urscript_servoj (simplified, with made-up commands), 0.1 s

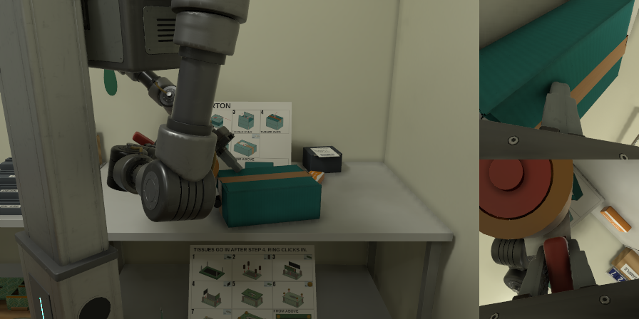R joints -12 0 -80 94 44 -7 -67, 251 168 182, 77 60 -24, -49 31 -81, 23. L joints 53 40 -108 101 -3 -16 -33, 445 102 118, 31 -66 -69, 30 -62 73, 0. Torso joints 930. Base. Camera -384 -771 517, 66 69 -30, 72 -69 -1
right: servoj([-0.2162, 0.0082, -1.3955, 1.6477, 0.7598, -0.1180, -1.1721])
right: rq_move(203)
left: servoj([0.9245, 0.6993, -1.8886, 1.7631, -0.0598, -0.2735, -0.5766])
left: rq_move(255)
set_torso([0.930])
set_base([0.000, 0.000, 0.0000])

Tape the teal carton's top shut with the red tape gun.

right: servoj([-0.1988, 0.0292, -1.3755, 1.7166, 0.7384, -0.1863, -1.1537])
right: rq_move(254)
left: servoj([0.9214, 0.6884, -1.8913, 1.7467, -0.0688, -0.2768, -0.5702])
left: rq_move(254)
set_base([0.000, 0.000, 0.0001])
